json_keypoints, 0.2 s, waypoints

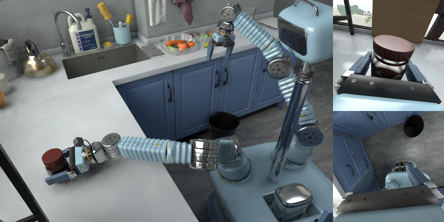R 414 120 162, 15 13 -98, 11 -99 -12, 94. L 0 896 49, -7 99 -15, 100 8 0, 90. Camera -644 609 695, 79 -16 -60, -23 -97 -5
{"right": {"points": [395.9, 104.2, 279.1, 407.6, 176.6, 168.3, 419.8, 64.0, 154.7]}, "left": {"points": [9.3, 778.0, 66.5, 55.4, 900.5, 48.7, -54.7, 892.2, 48.8]}}

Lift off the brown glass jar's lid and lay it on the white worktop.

{"right": {"points": [396.0, 103.9, 279.1, 407.7, 176.4, 168.4, 419.9, 63.8, 154.7]}, "left": {"points": [8.7, 773.4, 90.7, 54.9, 894.5, 65.4, -55.2, 886.2, 65.7]}}
